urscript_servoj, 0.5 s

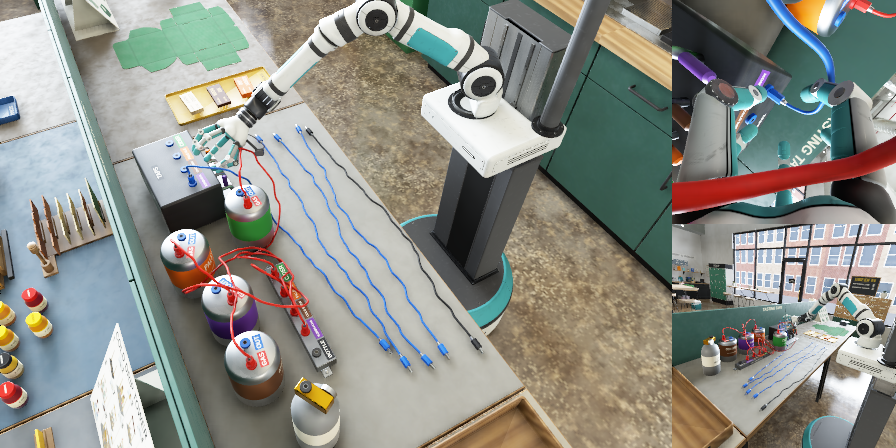R joints 29 52 85 -72 -37 72, 814 -248 220, 87 18 -45, 49 -33 81, 84, tips 0 -45 147, 42 -14 146, 34 50 146, -26 37 147, -43 -14 147. Torso joints 748. Base. Camera 1008 910 1285, -30 -56 -78, -88 47 0
servoj([0.5026, 0.9053, 1.4798, -1.2598, -0.6540, 1.2575])
rq_move(119)
set_thumb([0.000, -0.045, 0.147])
set_index([0.042, -0.014, 0.146])
set_middle([0.034, 0.050, 0.146])
set_ring([-0.026, 0.037, 0.147])
set_little([-0.043, -0.014, 0.147])
set_torso([0.748])
set_base([0.000, 0.000, 0.0000])

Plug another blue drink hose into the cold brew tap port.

servoj([0.5583, 0.7089, 1.7840, -1.0769, -0.6250, 0.8761])
rq_move(134)
set_middle([0.027, 0.036, 0.147])
set_ring([-0.027, 0.037, 0.146])
set_base([0.000, 0.000, -0.0001])
